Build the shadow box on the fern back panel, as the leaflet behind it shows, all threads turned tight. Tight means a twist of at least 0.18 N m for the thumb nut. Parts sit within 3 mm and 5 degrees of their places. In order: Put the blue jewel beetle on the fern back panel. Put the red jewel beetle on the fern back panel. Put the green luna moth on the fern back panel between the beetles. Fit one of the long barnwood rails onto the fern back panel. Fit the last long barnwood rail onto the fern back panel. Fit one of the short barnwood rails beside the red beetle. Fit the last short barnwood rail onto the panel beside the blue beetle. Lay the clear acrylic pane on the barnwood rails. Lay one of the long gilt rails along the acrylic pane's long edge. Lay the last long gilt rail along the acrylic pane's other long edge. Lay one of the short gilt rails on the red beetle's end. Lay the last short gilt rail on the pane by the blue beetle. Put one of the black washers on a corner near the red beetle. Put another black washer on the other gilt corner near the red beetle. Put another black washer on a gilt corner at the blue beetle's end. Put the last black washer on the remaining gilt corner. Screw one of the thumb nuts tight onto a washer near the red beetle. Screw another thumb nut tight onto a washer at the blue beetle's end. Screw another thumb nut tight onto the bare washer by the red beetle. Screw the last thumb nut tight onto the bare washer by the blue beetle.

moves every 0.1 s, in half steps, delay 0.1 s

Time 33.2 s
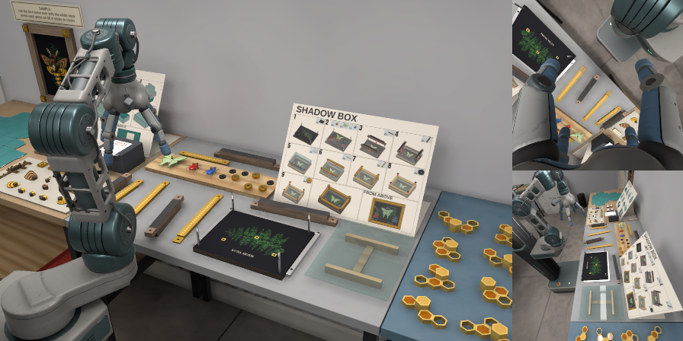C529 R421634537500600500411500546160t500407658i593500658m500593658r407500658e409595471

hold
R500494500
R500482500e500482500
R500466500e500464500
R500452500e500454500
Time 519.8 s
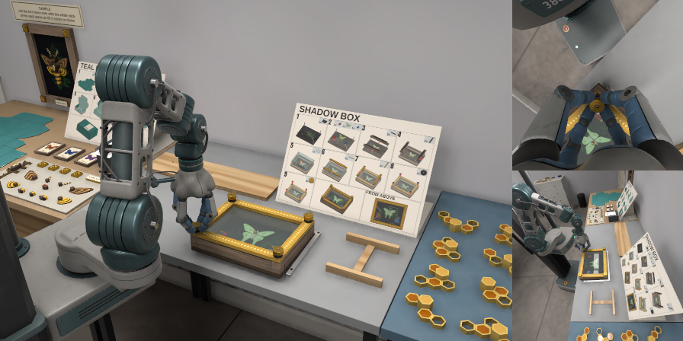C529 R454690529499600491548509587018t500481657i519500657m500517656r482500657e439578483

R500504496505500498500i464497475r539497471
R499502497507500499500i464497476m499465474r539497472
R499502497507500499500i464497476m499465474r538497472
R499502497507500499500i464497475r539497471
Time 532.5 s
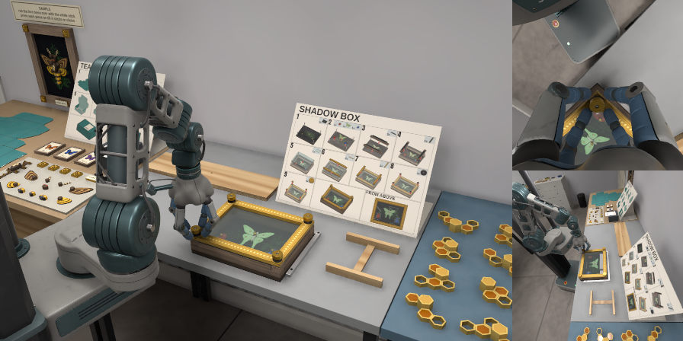C529 R454692528500600500549500587037t500472657i528500657m500528657r472500657e437577479

Rt500504500i496500500m500495500r505500500
Rt500504500i496500500m500495500r505500500
Rt500504500i496500500m500495500r505500500
Rt500504500i496500500m500495500r505500500
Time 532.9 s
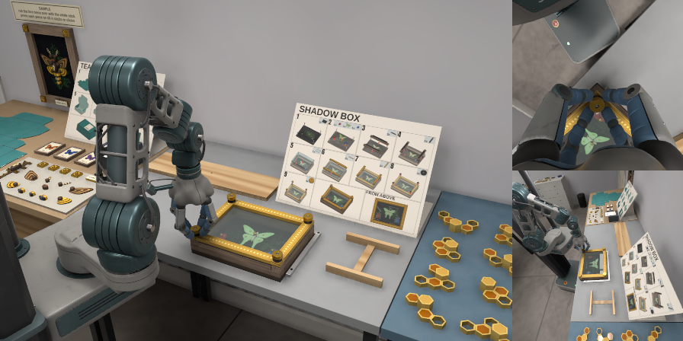C529 R454692528500600500549500587026t500477657i523500657m500522658r478500657e437577479

Rt500499500i496500500m500495500r501500500
Rt500499500i496500500m500497500
Rt500502500i499500500m500498499r503500499
Rt500513495i484500492m500483491r519500491
Rt500520490i473500484m500472483r530500483
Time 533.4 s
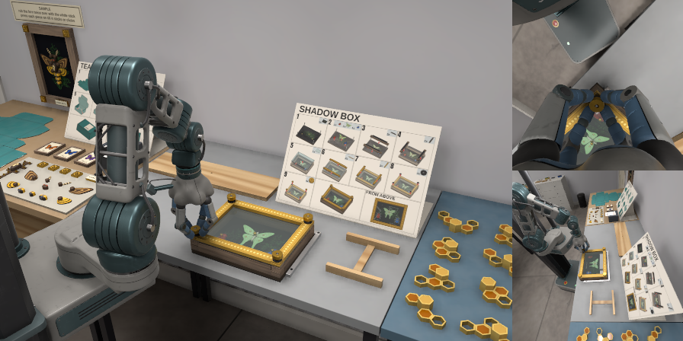C529 R454692528500600500549500587022t500478658i520500658m500519658r479500658e437577479

Ri473500483m500472482r529500482
Rt500520489i471500481m500469480r531500480
Rt500522487i468500478m500466477r534500477
Rt500524485i465500475m500464473r537500473
hold
hold
Rm500464474
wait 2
R499496502498502499500
R501494503496502500500
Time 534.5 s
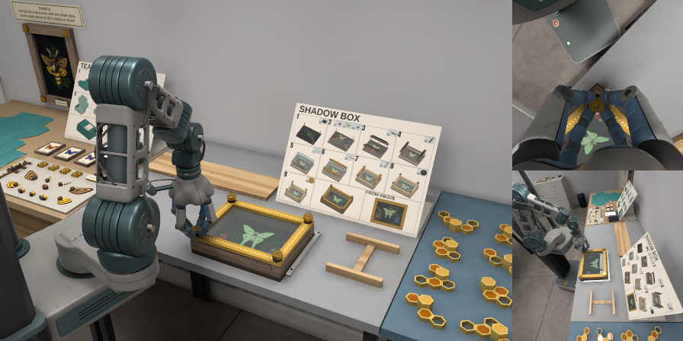C529 R454692528500600500548500588017t500481656i518500657m500517657r482500657e437577479

R503490503491502501500
R503486503488502502500
R505482504488500504500
R504482506488500504500
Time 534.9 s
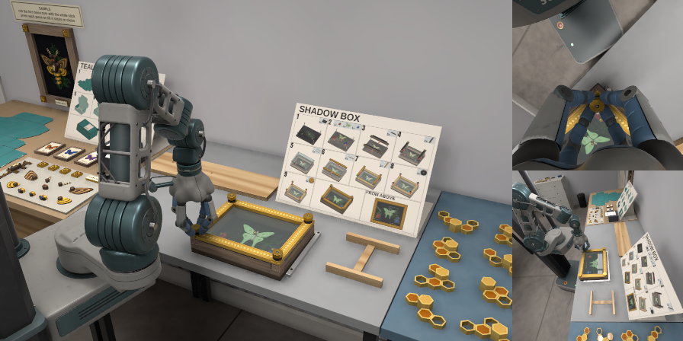C529 R454691529500600495549505587017t500480656i518500657m500517657r482500657e438577481

R502486505490500503500
R501488503
R500490500497502501500
hold
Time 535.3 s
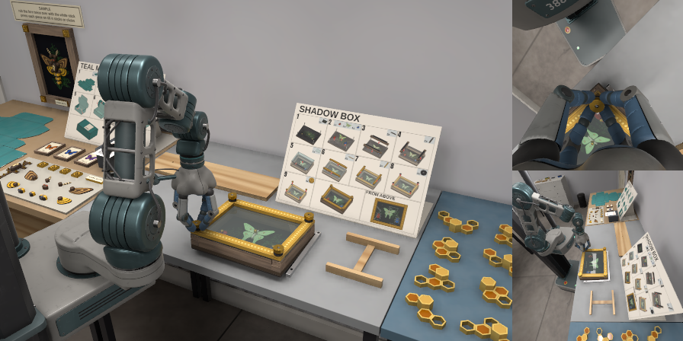C529 R454689529498599489548511587017t500481656i518500656m500517657r482500657e439578484

hold
R504478510487500506500
R513456522475500514500
R518444535467500517500i466501476m501464474r538501473
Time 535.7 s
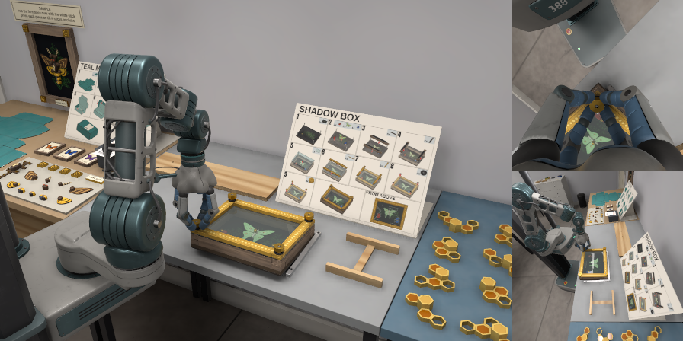C529 R455687530496599485548515586017t500481656i518500656m500517657r482500657e441578485

R518444535467502517500i466501476m501464474r537501473
R515458528475502514500i466501476m501464474r537501473
R510474517484500508500i466501476m501464474r538501473
R503486508490500503500i466501476m501464474r537501473
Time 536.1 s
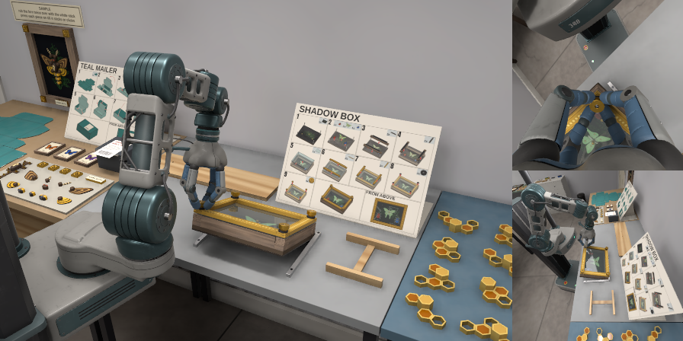C529 R459676536484592464545539580017t500481656i518500656m500517657r482500657e449582500

R500492504496500500500i466501476m501464474r537501473
Ri466502476m501464474r538502473
R500496500i466502476m501464474r538502473
Ri466502476m501464474r538502473
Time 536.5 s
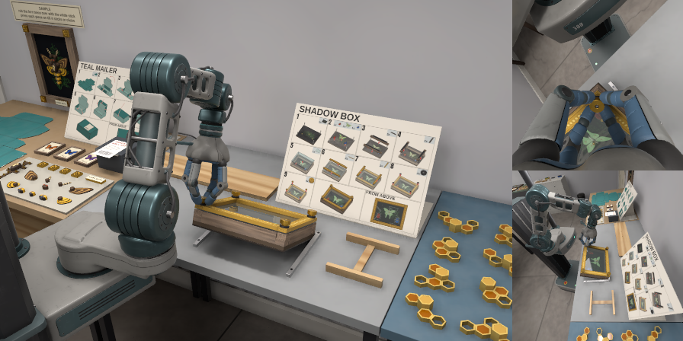C529 R459675537483591462544542579017t500481656i518500656m500517657r482500657e450582502

Ri466502476m501464474r538502473
R498498499i466502476m501464474r538502473
R496504494505502498500i466502476m501464474r538502473
R493510486509500495500i466502476m501464474r538502472
R490514483512500492500i466502476m501464474r538502472
R492516484512500492500i466502476m501464474r538502472e478494465
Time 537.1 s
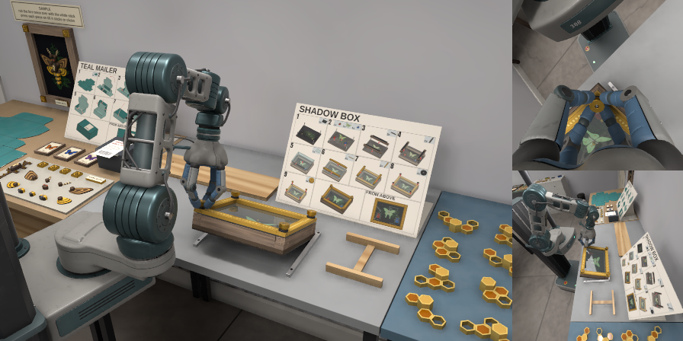C529 R458677535485593466545537581017t500481656i518500656m500517657r482500657e448581499

R491516485514500493500i466502476m501464474r538502472e479494466
R491518485511502494500i466502476m501464475r538502473e482494471
R494514489509502495500i466502476m501464474r538502472
R497508492506500496500i466502476m501465475r538502473
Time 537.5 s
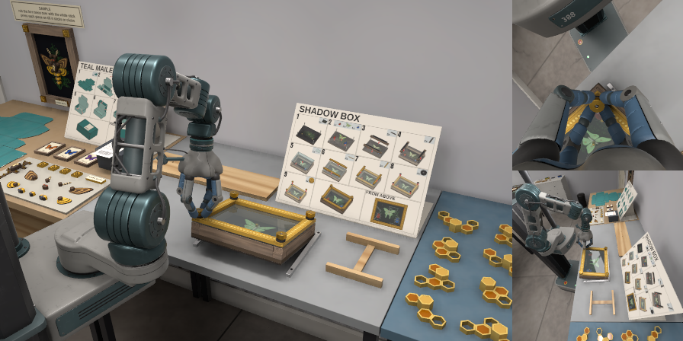C529 R456682533490596475547527584017t500480656i518500656m500517657r482500657e444580492

R498504495505500498500i466502476m501465475r538502472
R499502497503500497500i466502476m501465475r538502472
R499502497i466502476m501464474r538502472
R499500497501500498500i466502476m501464474r538502472
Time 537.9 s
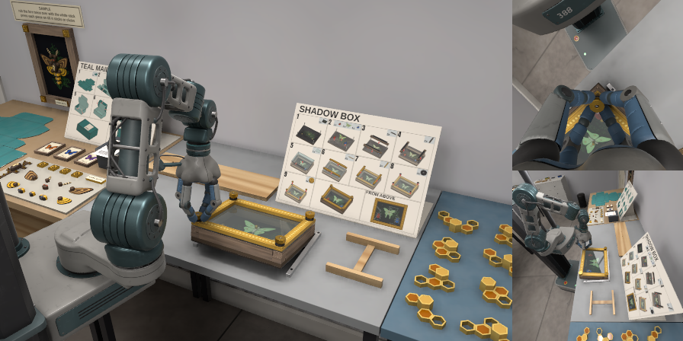C529 R456684532493597479547522585017t500481656i518500656m500517657r482500657e442579489

Ri466503476m501465474r538502472
Ri466503476m501465475r538502472
Ri466503476m501464474r538502472
Ri466503476m501464474r538503472
R500498500i466503476m501465474r538503472
R501500498500502500500i466503476m501465475r538503472
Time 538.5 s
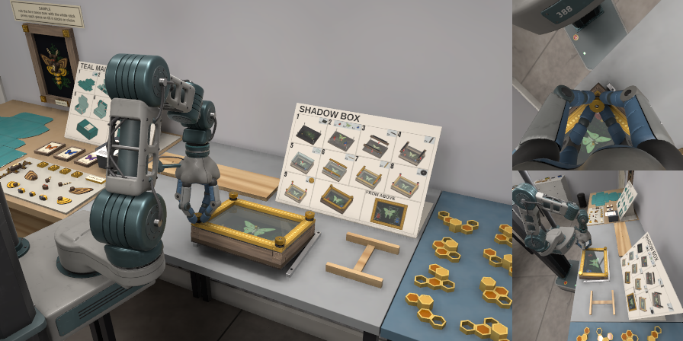C529 R456684531493598480547521585017t500481656i518500656m500517657r482500657e442579489

R499500497503502499500i466503476m501465475r538503472
Ri466503476m501465475r538503472
Ri466503476m501465475r538503472
Ri466503476m501464474r538503472
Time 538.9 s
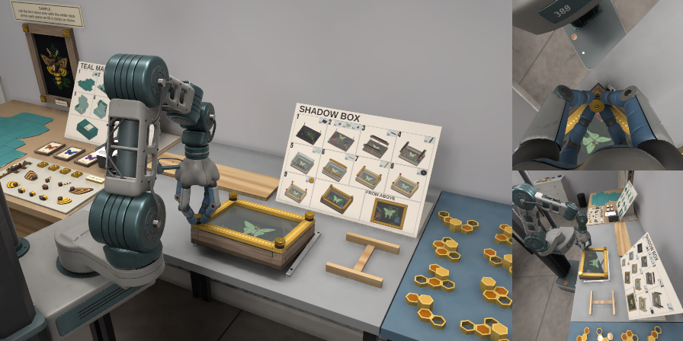C529 R455685531493598481548520585017t500480656i518500656m500517657r482500657e441579488

R500496500498500499500i466503476m501464474r538503472
Ri466503476m501464474r538503472
Ri466503476m501465475r538503472
Ri466503476m501465475r538503472
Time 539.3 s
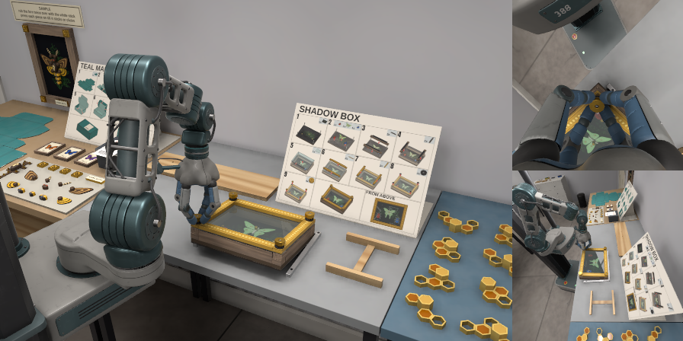C529 R455685531494598481548520585017t500480656i518500656m500517657r482500657e441579488

R501498498500500500500i466503476m501465475r538503472
R499500497501500498500i466503476m501465475r538503472
Ri466503476m502465475r538503472
R500498500i466503476m502465475r538503472
Ri466503476m502465475r538503472
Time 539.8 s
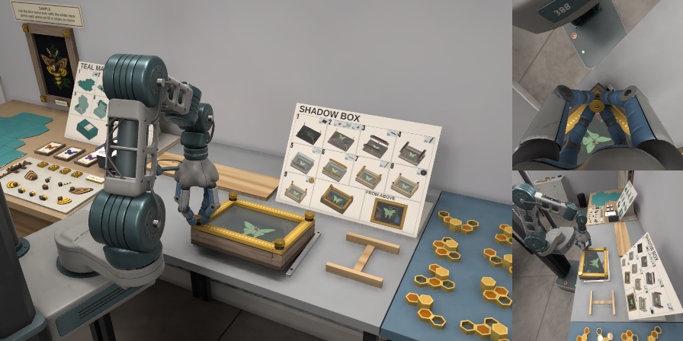C529 R455685531495598482548519586017t500480656i518500656m500517657r482500657e441579487

Ri466503476m502465475r538503472
Ri466503476m502465475r538503472
Ri466503476m502465475r538503472
R501498498500500500500i466503476m502465475r538503472
R499502497503500499500i466503476m502465475r538503472
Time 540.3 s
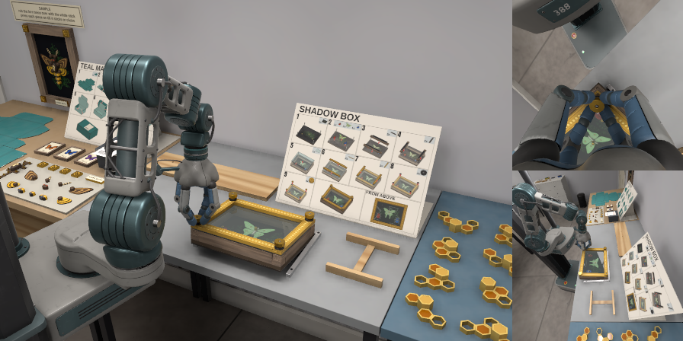C529 R455685531495598482548519586017t500480656i518500656m500517657r482500657e441579487

R498504495503502497500t500523486i466503476m502465475r538503472
R498506495505502498500i466503476m502465475r538503472
R498508495506500496500i466503476m502465475r538503472
R498508495506500496500i466503476m502465475r538503472
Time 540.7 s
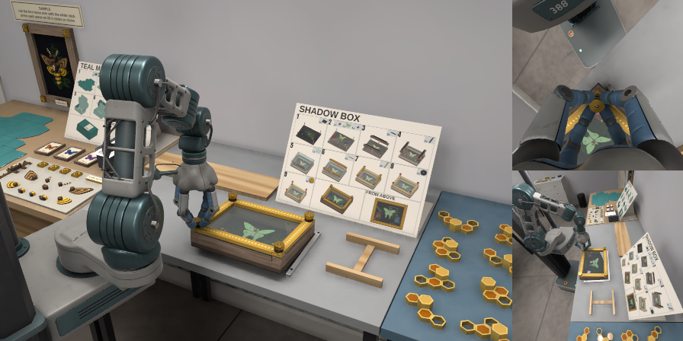C529 R455687530496599486548515586017t500480656i518500656m500517657r482500657e440578486

R498508495506500496500i466503476m502464474r538503472
R498506495506500496500i466503476m502464475r538503472
R498506495i466503476m502464474r538503472
R498506495503502497500i466503476m502464474r538503472
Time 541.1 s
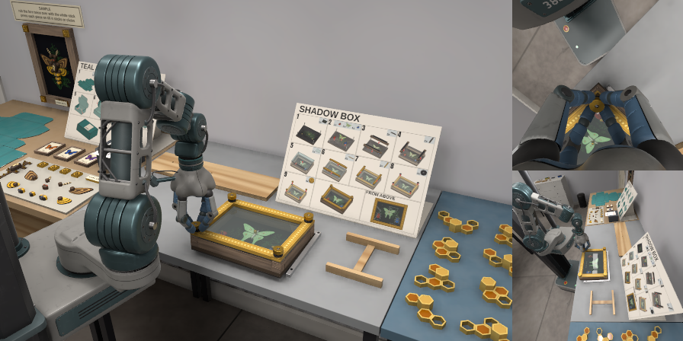C529 R454690529499600490548509587017t500480656i518500656m500517657r482500657e438578483

R500506496505500498500i466503476m502465475r538503472
R499502497507500499500i466503476m502465476r538503472
R499502497507500499500i466503476m502464474r538503472
R499502497507502499500i466503476m502464474r538503472
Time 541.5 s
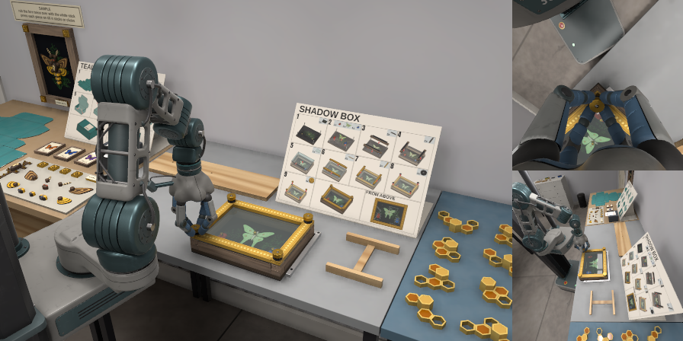C529 R454692528500600495549504587017t500480656i518500656m500517657r482500657e437577481

R501500498504502500500i466503476m502464474r538503472
R501498498502500501500i466503476m502464474r538503472
Ri466503476m502464474r538503472
Ri466503476m502464474r538503472
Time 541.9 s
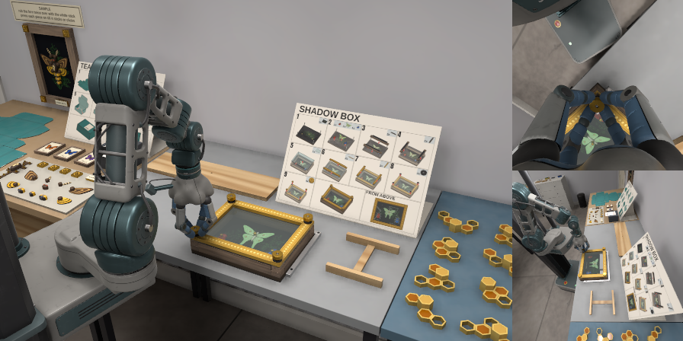C529 R454692528501600498549501587017t500480656i518500656m500517657r482500657e437577480

Ri466503476m502464474r538503472
Ri466503476m502464474r538503472
R501494503i465503476m502464474r538503472
R503490503497500501500i465503476m502464474r538503472
R503486503492500503500i465503475m502464474r538503471
R504484506488500504500i465504475m502464474r538503471
